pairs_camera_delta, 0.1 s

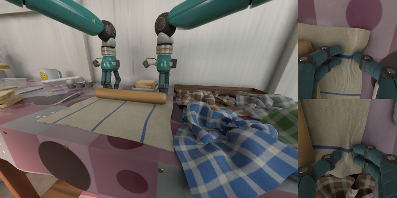R 57 -22 412, 1 94 34, 26 -33 91, 19, tips 0 -18 146, 12 17 146, -12 18 146. L -167 -44 470, 0 94 35, 27 -33 90, 19, tips 0 18 145, 12 -18 147, -12 -18 147. Base. Head 6 20. Camera 938, 0 -94 -34

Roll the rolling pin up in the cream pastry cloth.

R: position x=+0 y=+4 z=-2 rotation rx=-0.4 ry=-0.1 rz=+0.0 grip=-8 thumb thumb_x=+0 thumb_y=+5 thumb_z=+0 index index_x=+0 index_y=-4 index_z=+0 middle middle_x=+0 middle_y=-4 middle_z=+0 | L: position x=-2 y=+5 z=-1 rotation rx=-0.3 ry=+0.0 rz=+0.1 grip=-9 thumb thumb_x=+0 thumb_y=-5 thumb_z=+0 index index_x=+0 index_y=+5 index_z=+0 middle middle_x=+0 middle_y=+5 middle_z=+0 | base forward=+0 left=+0 turn_left=+0.0 | head pan=+0.1 tilt=-0.1
